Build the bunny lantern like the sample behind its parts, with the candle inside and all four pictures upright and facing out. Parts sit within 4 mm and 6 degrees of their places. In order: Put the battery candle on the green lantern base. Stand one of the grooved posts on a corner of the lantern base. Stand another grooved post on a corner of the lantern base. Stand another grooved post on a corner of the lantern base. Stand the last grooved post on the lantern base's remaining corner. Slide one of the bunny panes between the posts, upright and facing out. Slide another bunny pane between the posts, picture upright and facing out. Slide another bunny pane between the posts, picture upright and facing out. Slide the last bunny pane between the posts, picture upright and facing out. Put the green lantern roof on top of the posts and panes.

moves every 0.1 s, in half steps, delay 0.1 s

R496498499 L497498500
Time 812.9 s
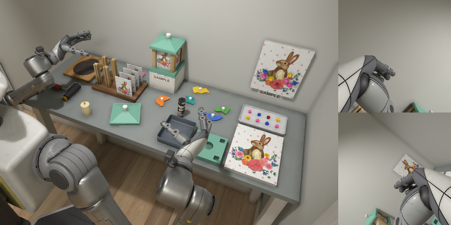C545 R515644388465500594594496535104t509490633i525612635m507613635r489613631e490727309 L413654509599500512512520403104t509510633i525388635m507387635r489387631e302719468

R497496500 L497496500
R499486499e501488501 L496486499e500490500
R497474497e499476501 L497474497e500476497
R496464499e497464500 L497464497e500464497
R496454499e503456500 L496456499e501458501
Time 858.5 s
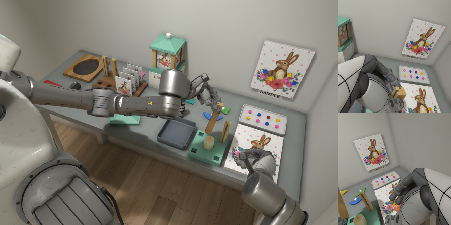C545 R564671372467567567590500544030t515527634i525574635m506574635r489574631e518685267 L549661415567571478486484402015t516466634i526435635m506434635r489453560e441667429

L541584472497524502500t500483495e499502498
L535580474497520502500t500483494i498509497e499512486
L520564483498514501500t500484494e498514487
L505544494t500484494e494514492
L497524500t500484495
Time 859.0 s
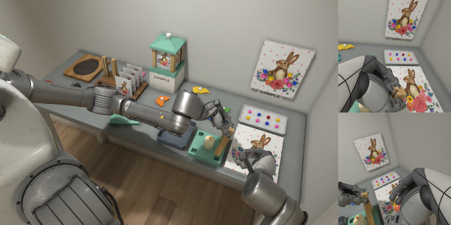C545 R564671372467567567590500544030t515527634i525574635m506574635r489574631e518686267 L560681407560572465469480407015t516466634i526435635m507434636r489453560e442667429

Lt500484495
Lt500484495
Lt500483495
Lt500483495
Lt500484495
L497496502t500484495
Lt500483495
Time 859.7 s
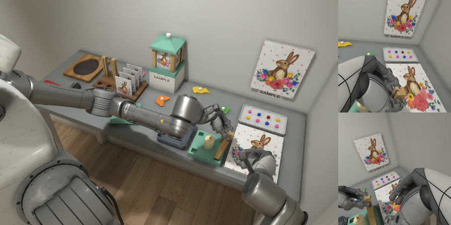C545 R564671372467567567590500544030t515527634i525574635m506574635r489574631e518686267 L560685407560572464468480407015t516466634i526435635m507435636r489453560e441668429

L496496501t500483495
Lt500484495
Lt500484495
Lt500483495
L497502500499502498500t500483495
L497508500497506500500t500484495
L498512501498506501500t500484495
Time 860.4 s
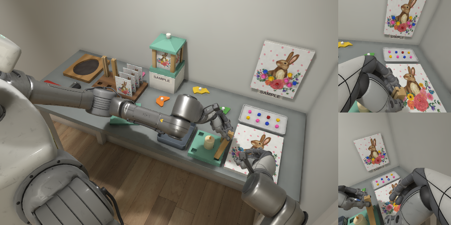C545 R564671372467567567590500544030t515527634i525574635m506574635r489574631e518686267 L560685407560572464468480407015t516466634i526435635m507435636r489453560e440669429

L500510503t500483495
L501508502t500483495
L506504501t500484495
L504500502500500497500t500484495
L500500503501500494500t500483495
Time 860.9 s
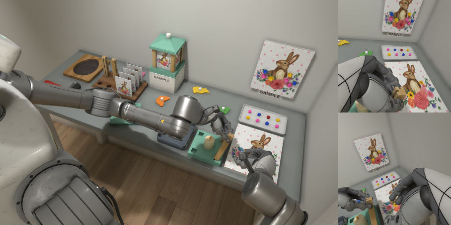C545 R564671372467567567590500544030t515527634i525574635m506574635r489574631e518686267 L561688407558572462465479408015t516466634i526435635m507435636r489453560e440669429

L493500500502500493500t500483495
L488498497504500492500t500483495
L486498495504500489500t500483495
L485500494505500486500t500483495
L484500495506500488500t500483495
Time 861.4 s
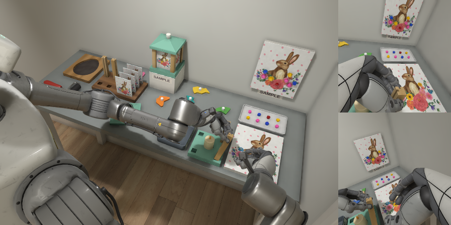C545 R564671372467567567590500544030t515527634i525574635m506574635r489574631e518686267 L560688407563569463464484408015t516466634i526435635m507435635r489453560e437672429

L484500495504500489500t500483495
L485500494503500488500t500483495e482512503
L484502495503500488500t499483495e482514503
L484502495504500489500t499483495
L482502493504500489500t499483495
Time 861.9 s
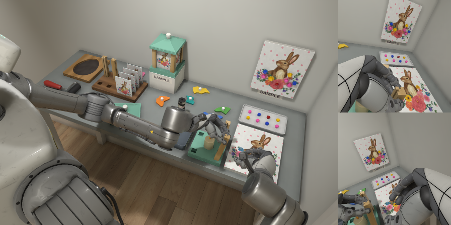C545 R564671372467567567590500544030t515527634i525574635m506574635r489574631e518686267 L557688405570563466463492407015t516466634i526435635m507435635r489453560e432677429

L482502493504500489500t499483495
L482502493504500489500t499483495
L485506494503500490500t499483495i499508498
L489512496502500493500t499483495
L492514499t499483494
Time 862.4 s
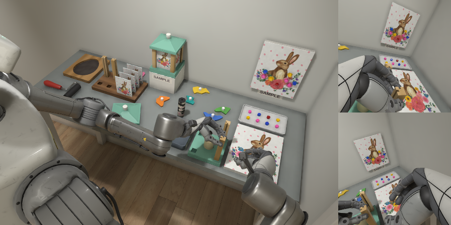C545 R564671372467567567590500544030t515527634i525574635m506574635r489574631e518686267 L553689404576558469463499407015t516466634i526435635m507435636r489453560e426682428

L494506499t499483494i498508497
Lt499484494
Lt499484495
Lt499484495
Lt499492498i499504499m500504498
Lt500499500i501500500m500501500
Lt500501500i500499500m500499500
Li500499500
Lm500499500
Lt500501500i500499500m500499500
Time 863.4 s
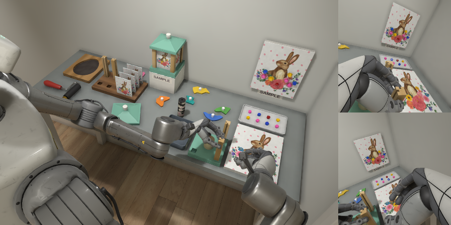C545 R564671372467567567590500544030t515527634i525574635m506574635r489574631e518686267 L553692404576557469463500407019t516468634i526433635m507433636r489453560e425683427

Lt499505500i500495500m500495500
Lt499506500i500494500m500493500r500502505
Lt499504500
Lt500501500m500498499r500501506
L497498500t500499500i500499500r500501506
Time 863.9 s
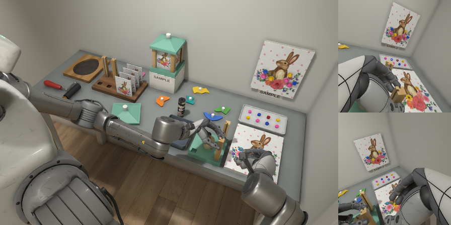C545 R564671372467567567590500544030t515527634i525574635m506574635r489574631e518686267 L553692404576557469463500407031t515473634i526427636m507426636r489455565e425683427

hold
L497488500r500501503
L497470500
L484456512502498503500t500502500i500498500m500498500e506480521
L460452537504490509500e496478535
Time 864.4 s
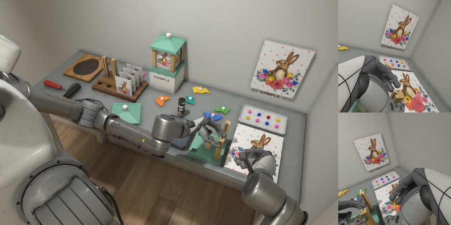C545 R564671372467567567590500544030t515527634i525574635m506574635r489574631e518686267 L552688404576557469463500407030t515472634i526426636m507426635r489456571e426683428

L439458558505484516500e487480540
L427466567506482521500e482482539
L424470572507480522500e480482537
L421474574506480525500e480482537
L421478574505480524500e478482537
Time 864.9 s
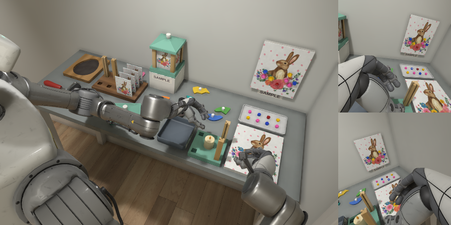C545 R564671372467567567590500544030t515527634i525574635m506574635r489574631e518686267 L535679421569570484477500403034t514474634i526425636m507424635r489456571e421678438

L421480574504482522500e473482538
L420482577504484522500e468482537
L419486578503484520500e463484538
L420490577502486519500e456486535
L420492577500488517500e451486534
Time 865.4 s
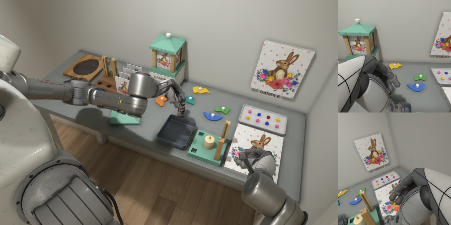C545 R564671372467567567590500544030t515527634i525574635m506574635r489574631e518686267 L514675441556582495492500400034t514474634i526425636m507424635r489456571e412674448

L419494578501488514500e444486535
L419498578501490512500e435486533
L419498578501494512500e428486531
L419498578500496510500e422484529
L419500578e414484525
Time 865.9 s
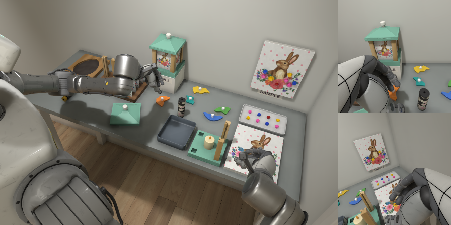C545 R564671372467567567590500544030t515527634i525574635m506574635r489574631e518686267 L493674462547589500500499400034t514474634i526425636m507424635r489456571e395670457

L419498578501498504500e408482521
L419498578501502502500e403478517
L419498578502504499500e396476511
L417500577500506497500e392476503
L417500577501508494500e392472496
